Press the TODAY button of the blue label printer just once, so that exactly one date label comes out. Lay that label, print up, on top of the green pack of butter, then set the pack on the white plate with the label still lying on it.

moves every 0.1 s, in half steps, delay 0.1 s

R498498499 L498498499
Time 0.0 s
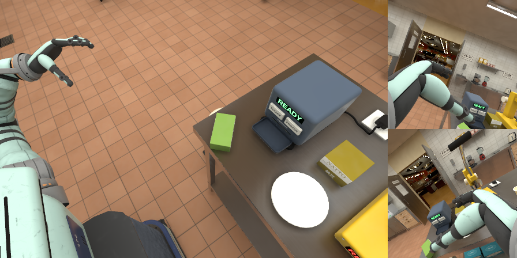C560 R514582226483520596598500518080t513490603i518589604m503590605e501632133 L426582344591520464459538417081t513510603i518411604m503411605e327638339

Lt506497501i500497499m500499500
Lt531478501i501492497m500492499
Lt548452489i503479488m500481496
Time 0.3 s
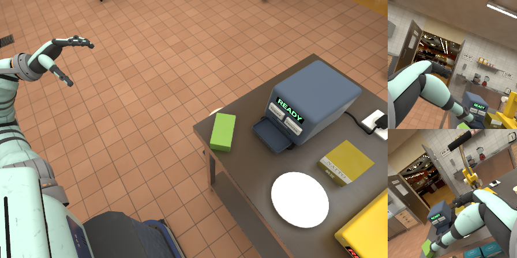C560 R514582226483520596598500518080t513490603i518589604m503590605e501632133 L426582344591520464459538417081t514510604i518410604m503410605e327638339

Lt542431472i504474481m500470487
Lt509426460i504478481m500472483
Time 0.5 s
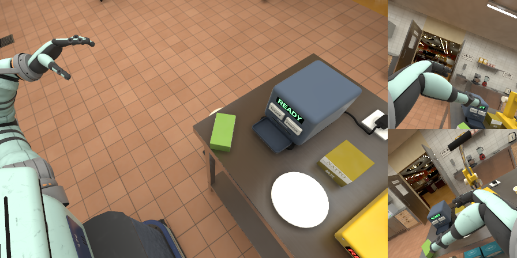C560 R514582226483520596598500518080t513490603i518589604m503590605e501632133 L426582344591520464459538417077t543491604i519402600m503401604e327638339

Lt487446468i502488488m500485489
Lt485473484i501496496m500492493
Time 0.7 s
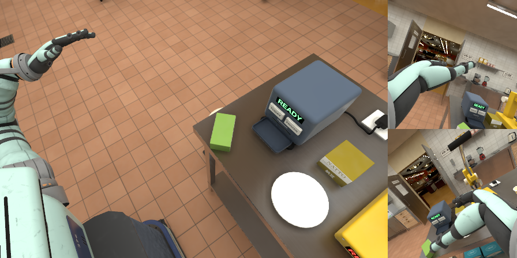C560 R514582226483520596598500518080t513490603i518589604m503590605e501632133 L426582344591520464459538417047t567443581i521386589m503381594e327638339

Lt494492495i499500500m500497498
Lt496505505i494519514m500515510
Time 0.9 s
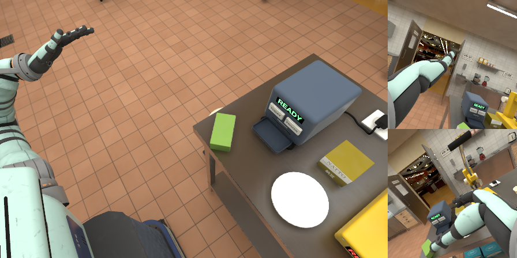C560 R514582226483520596598500518080t513490603i518589604m503590605e501632133 L426582344591520464459538417026t554418565i522383586m503375589e327638339

Lt491518510i492548522m500561515
Lt482529509i494565515m501584486
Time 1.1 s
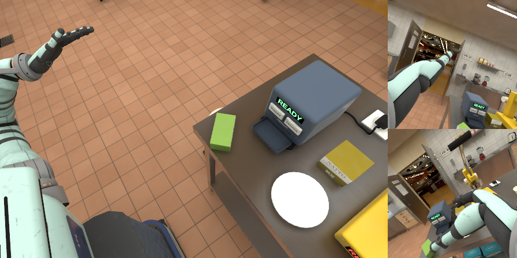C560 R514582226483520596598500518080t513490603i518589604m503590605e501632133 L426582344591520464459538417023t552417566i520388591m503377591e327638339

Lt473537499i498550504m502567462
Lt478529494i500526498m502530462
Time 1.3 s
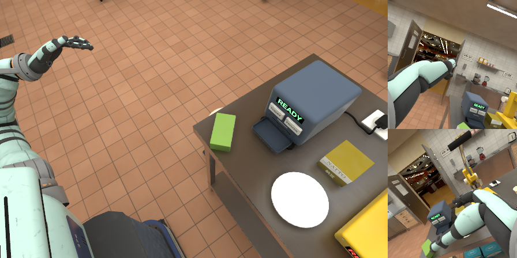C560 R514582226483520596598500518080t513490603i518589604m503590605e501632133 L426582344591520464459538417000t542432575i514429608m504434602e327638339

Lt485519496i500506499m501506481
Lt494508497i500504499m500501494
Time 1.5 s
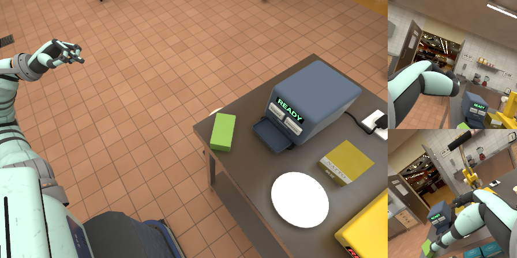C560 R514582226483520596598500518080t513490603i518589604m503590605e501632133 L426582344591520464459538417000t526453572i514456606m505463569e327638339

Lt496502498i500503499
L516504495510502500500t498502498i500503499m500500499
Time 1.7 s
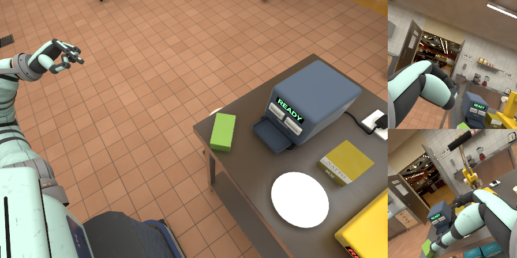C560 R514582226483520596598500518080t513490603i518589604m503590605e501632133 L426582344591520464459538417000t520461570i514456606m505463563e327638339

L546516491526506499500t498501499i500502499
L575530488541510498500t499501499i500501500
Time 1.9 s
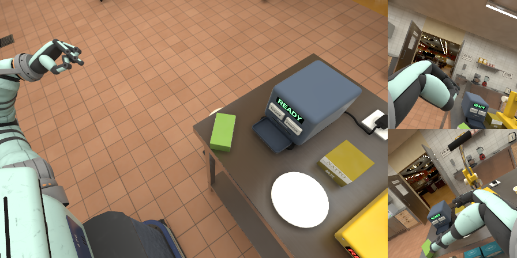C560 R513582226483520596598500518080t513490603i518589604m503590605e501632133 L427582343591521464458540419000t519462569i514459605m505463563e328638340

L597540486553512499500t499500499
L606542483559512501500
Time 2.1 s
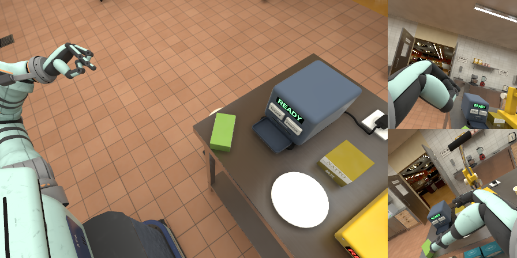C560 R514582226483520596598500518080t513490603i518589604m503590605e501632133 L435586342590526464455552427000t518463568i515461604m505463563e331637343

L606542483560514499500
L603542484560514499500
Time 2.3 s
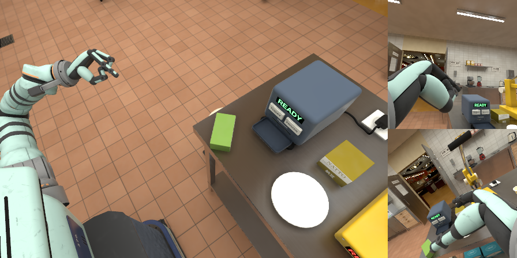C560 R514582226483520596598500518080t513490603i518589604m503590605e501632133 L447591341588534466452566442000t518463568i514460605m505463563e337633349

L601542484560514499500
L592540485558512498500
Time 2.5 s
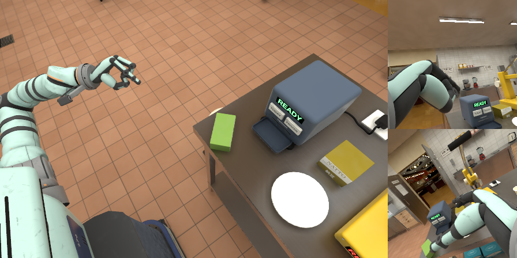C560 R514582226483520596598500518080t513490603i518589604m503590605e501632133 L459596339586541470450577462000t518463568i514460605m505463563e344627354

L581536490554512497500
L576534491550510499500
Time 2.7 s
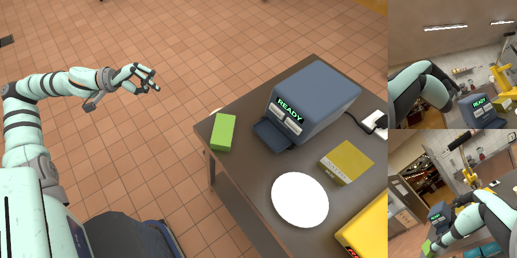C560 R514582226483520596598500517080t513490603i518589604m503590605e501632133 L470602338585547475449584482000t518463568i514460605m505463563e352621358

R497496498 L576534491552510500500
L576532491553512499500
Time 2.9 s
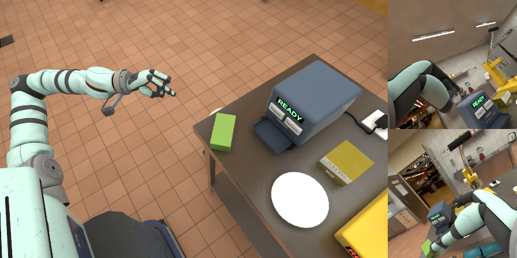C560 R514582226483520596598500517080t513490603i518589604m503590605e501632133 L479606337584550481449586501000t518463568i514460605m505463563e360619361

L579534490556512498500
L580536489560512499500
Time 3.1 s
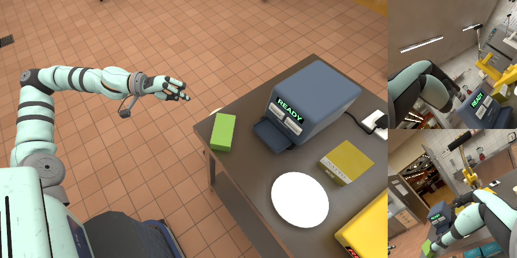C560 R514582226483520596598500518080t513490603i518589604m503590605e501632133 L487610336584553487450584520000t518463568i514460605m505463563e369616364

L579536490560514499500
L577538492560514499500
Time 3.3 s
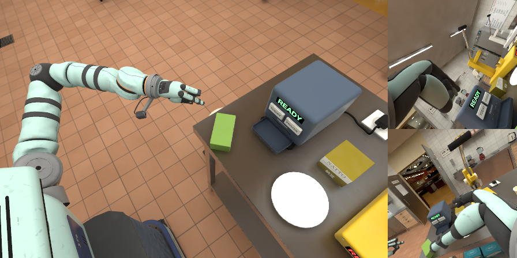C560 R514582226483520596598500518080t513490603i518589604m503590605e501632133 L496615336584555495452577541000t518463568i514460605m505463563e378612365

L575538492562512500500
L572536493562512500500
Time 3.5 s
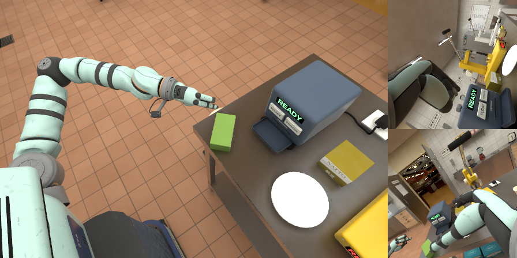C560 R514582226483520596598500518080t513490603i518589604m503590605e501632133 L505619335584554503455566560000t518463568i514460605m505463563e387608366

L569536493560512499500
L570536496560512499500
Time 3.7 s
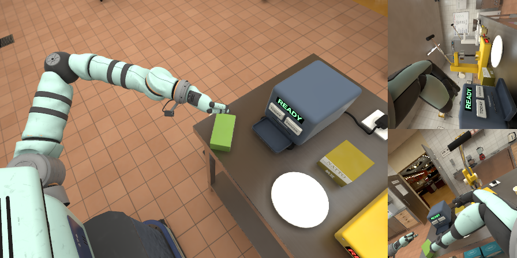C560 R514582226483520596598500518080t513490603i518589604m503590605e501632133 L513624335584553511458550576000t518463568i514460605m505463563e397603364

L577542496559512501500
L581546497554512500500
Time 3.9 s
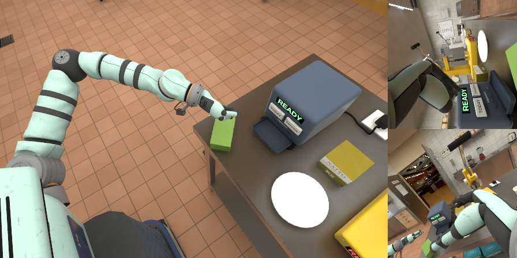C560 R514582226483520596598500518080t513490603i518589604m503590605e501632133 L521628335585549519463532587000t518463568i514460605m505463563e405599362

L567538499543510499500
L547526500528506498500
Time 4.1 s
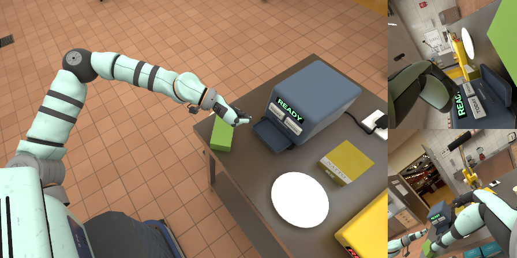C560 R514582225483520596598500518080t513490603i518589604m503590605e501632133 L530634335586545524467513594000t518463568i514460605m505463563e416598358

L524512498516502499500
L506502499
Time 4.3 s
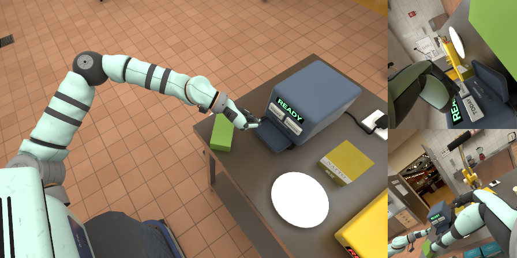C560 R514582225483520596598500518080t513490603i518589604m503590605e501632133 L536637335587541526470502595000t518463568i514460605m505463563e422598356

hold
hold
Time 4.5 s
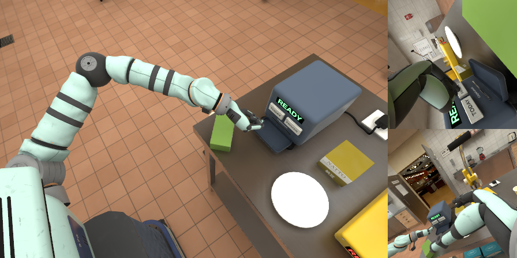C560 R514582225483520596598500518080t513490603i518589604m503590605e501632133 L538638335587541527470500595000t518463568i514460605m505463563e423598355

hold
hold
L496494499
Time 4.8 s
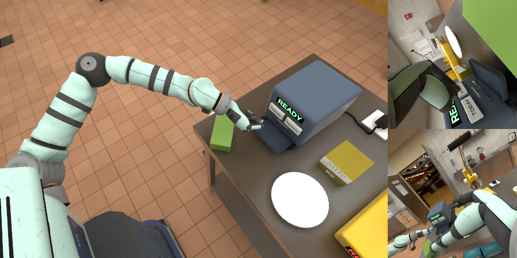C560 R514582225483520596598500518080t513490603i518589604m503590605e501632133 L537638335587541527470500595000t518463568i514460605m505463563e423598355

L494494501
hold
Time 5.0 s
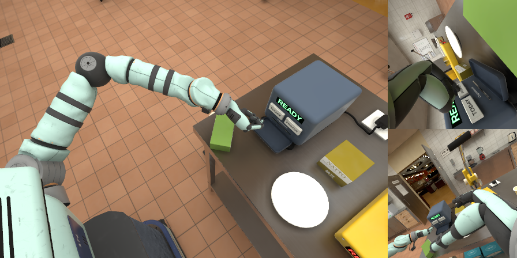C560 R514582225483520596598500518080t513490603i518589604m503590605e501632133 L537638335587541528470500595000t518463568i514460605m505463563e423598355

hold
L497496500
hold
L505498506
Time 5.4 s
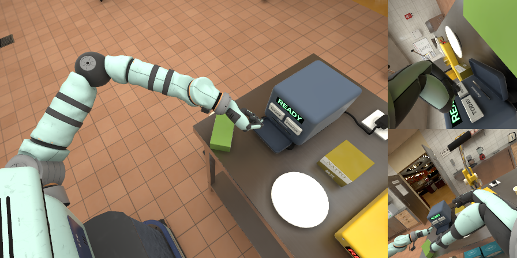C560 R514582225483520596598500518080t513490603i518589604m503590605e501632133 L537637335587541528470500595000t518463568i514460605m505463563e423598355

L521502518
L532504528
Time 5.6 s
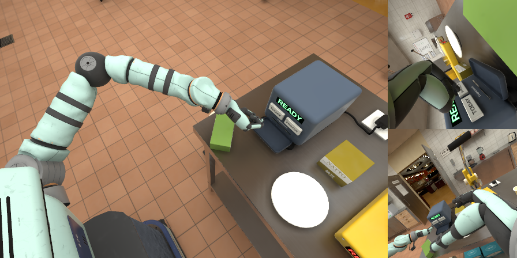C560 R514582225483520596598500518080t513490603i518589604m503590605e501632133 L538638336587541527470500595000t518463568i514460605m505463563e423598355

L532504528
L528502523
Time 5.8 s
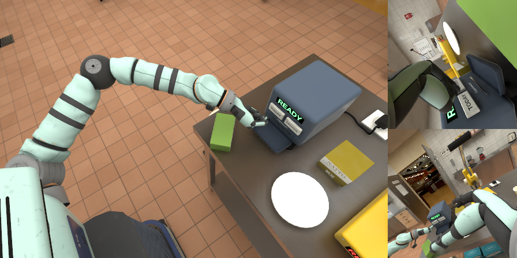C560 R514582225483520596598500518080t513490603i518589604m503590605e501632133 L542638339587541527470500595000t518463568i514460605m505463563e427600354

L520498517
L515496513
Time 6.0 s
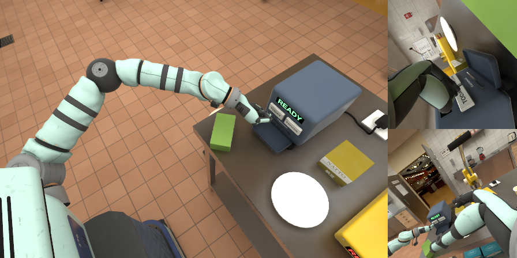C560 R514582226483520596598500518080t513490603i518589604m503590605e501632133 L545639341587541527470500595000t518463568i514460605m505463563e430602352

L513496512
L510496510
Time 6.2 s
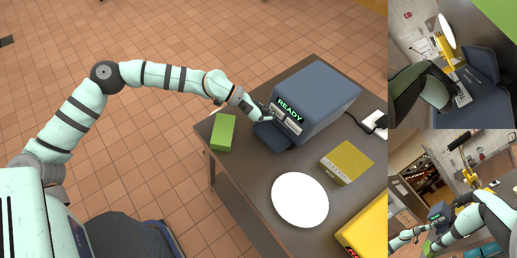C560 R514582225483520596598500518080t513490603i518589604m503590605e501632133 L547639343587541527470500595000t518463568i514460605m505463563e432603351

hold
L494498498500498500500
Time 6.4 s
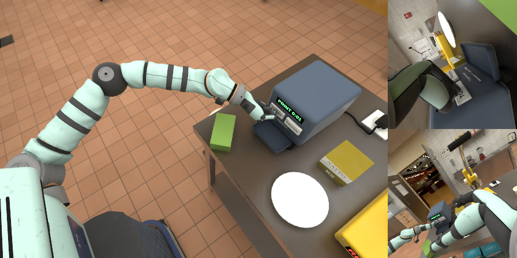C560 R514582225483520596598500518080t513490603i518589604m503590605e501632133 L548639343587541527470500595000t518463568i514460605m505463563e433603350

L473500483498496503500
L460500466495494511500
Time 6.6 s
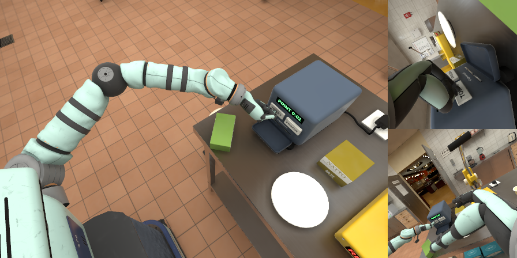C560 R514582225483520596598500518080t513490603i518589604m503590605e501632133 L548639343587541528470500595000t518463568i514460605m505463563e433603351

L465496463490490520500
L476498465487486528500
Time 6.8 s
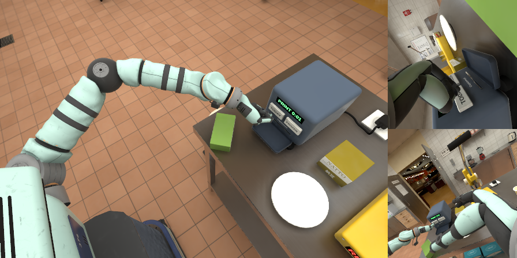C560 R514582226483520596598500518080t513490603i518589604m503590605e501632133 L544640340585545529468501595000t518463568i514460605m505463563e430599352

L485502469485484531500
L492502477485484531500
